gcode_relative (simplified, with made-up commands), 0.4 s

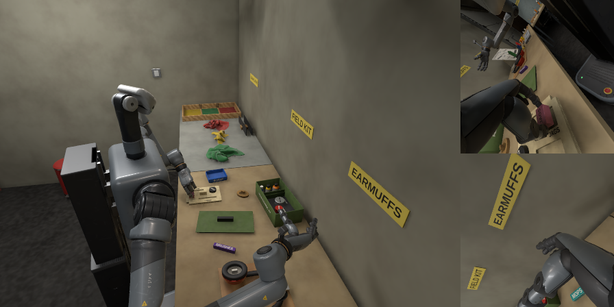R 497 -319 1106, 51 86 4, 81 -46 -36, 96, tips 17 -13 122, 29 106 123, 6 107 125, -18 107 121. L 298 306 846, 34 -10 -93, 10 99 -8, 21, tips 16 -19 123, 25 -69 125, 6 -45 63, -13 -42 57. Base. Camera 28 -810 1709, 36 80 -48, 91 -42 -1

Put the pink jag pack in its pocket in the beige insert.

T2 G91 G1 X0.4 Y-1.2 Z-4.1 A0.0 B0.0 C0.0 S6.0
